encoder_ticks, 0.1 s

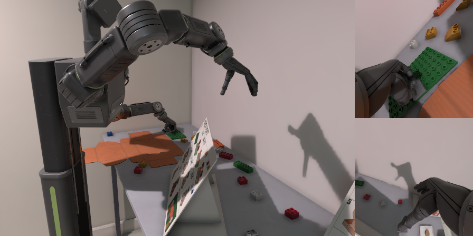R joints 129 34 -114 101 -93 67 -113, 558 -110 408, 0 0 -100, 100 0 0, 81, tips 13 -10 103, 18 89 104, 3 90 105, -11 90 102, -24 88 86. L joints -24 36 46 80 59 -55 -30, 291 636 5, 0 0 -100, -95 -31 0, 0, tips 10 -37 85, 17 -36 86, 6 -39 51, -8 -37 45, -18 -35 41. Torso joints 758. Base. Camera 389 -998 570, -3 96 -27, 100 3 0
3518,2434,750,3200,992,2813,767,81,13,-10,103,18,89,104,3,90,105,-11,90,102,-24,88,86,1777,2454,2569,2958,2717,1422,1704,0,10,-37,85,17,-36,86,6,-39,51,-8,-37,45,-18,-35,41,758,0,0,2048

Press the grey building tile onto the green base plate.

3517,2433,750,3198,992,2813,767,81,13,-10,103,18,89,104,3,90,105,-11,90,102,-24,88,86,1779,2454,2568,2955,2717,1423,1703,0,14,-38,85,19,-35,86,6,-38,53,-8,-36,47,-18,-35,43,758,0,0,2048
